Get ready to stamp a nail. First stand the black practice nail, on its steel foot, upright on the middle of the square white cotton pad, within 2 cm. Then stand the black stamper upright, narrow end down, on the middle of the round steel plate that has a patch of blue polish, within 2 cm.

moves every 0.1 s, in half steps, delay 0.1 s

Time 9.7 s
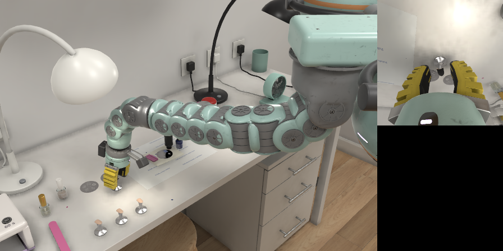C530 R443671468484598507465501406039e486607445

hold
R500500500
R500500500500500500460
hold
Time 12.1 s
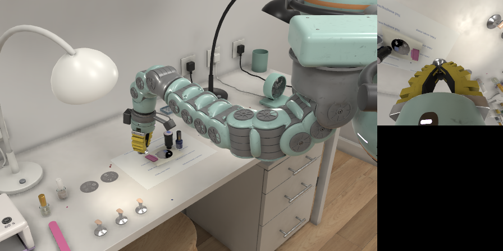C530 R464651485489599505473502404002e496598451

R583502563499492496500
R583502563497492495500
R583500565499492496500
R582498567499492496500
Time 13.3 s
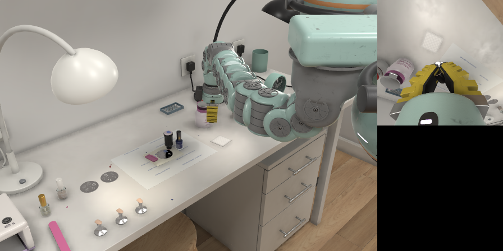C530 R516652526498600501491501400000e524593485

R536564526
R514558510
R498534501
R496512501
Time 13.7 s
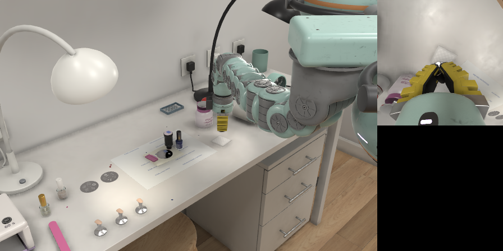C530 R525665532500600500495500400000e531600493

hold
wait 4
R498500499
hold
hold
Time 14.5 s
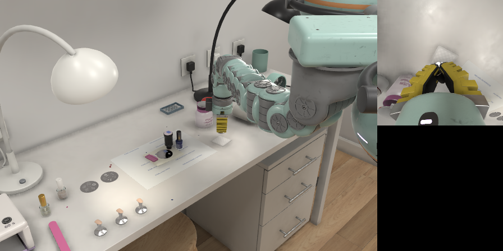C530 R524666532500600500495500400000e531601493

hold
R502522492
R502542486498500499500
R504540487
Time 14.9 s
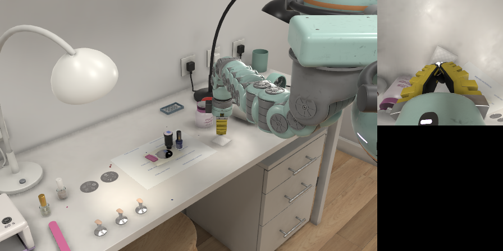C530 R524669531500600500495500400000e531602493

R501524496
R498510501
hold
hold
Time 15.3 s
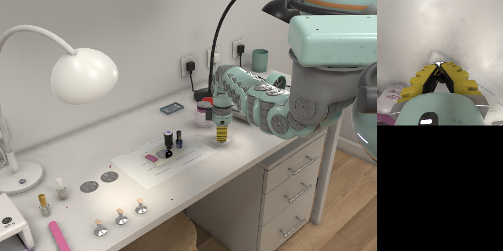C530 R525674530500600500495500400000e532606492

hold
hold
hold
R502498501
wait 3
R500500500500498500524
hold
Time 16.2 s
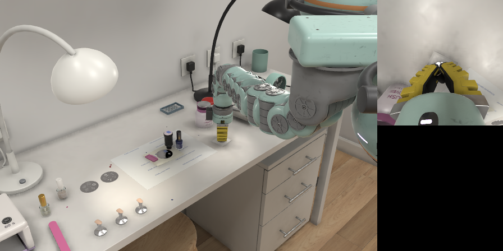C530 R525674530500600500495500400000e532606492

hold
hold
hold
hold
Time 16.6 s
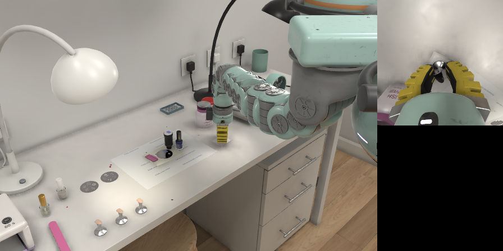C530 R525674530500600500496500400027e532606492

hold
hold
R500474500500500500520
R500444500
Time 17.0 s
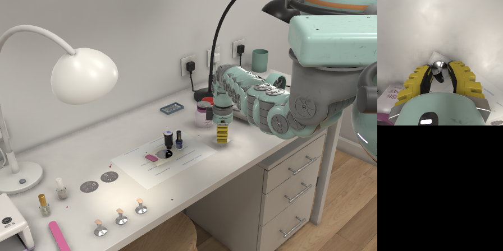C530 R525674530500600500496500400031e532606492

R488416498500500506500
R478408491499500510500
R447424482500498515500
R420452476500498515500e465478477
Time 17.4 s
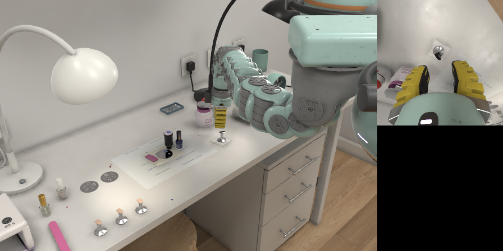C530 R522655529495600501495501400049e530594490

R402478472498498514500e456496478
R398500471500498515500
R394504472501498517500
R398506471499498516500
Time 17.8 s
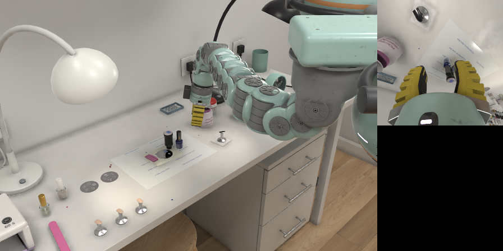C530 R500652524483599501497500400053e521590485

R415506478500498513500
R438504485501498511500e474520488
R467502492
hold
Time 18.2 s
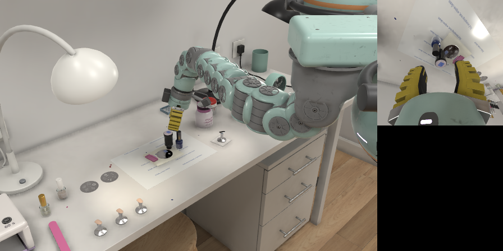C530 R483653519474597501498500400053e514592482

R498500499
hold
hold
hold
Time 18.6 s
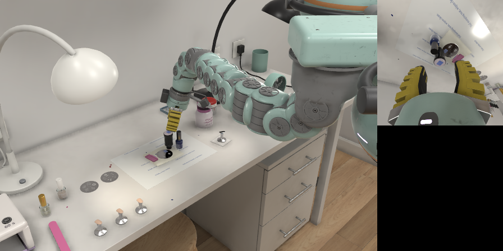C530 R483653519474597501498500400053e513592482

R498520501500500506500
R493540504500502513500
R488552505500502513500
R484552504500500508500
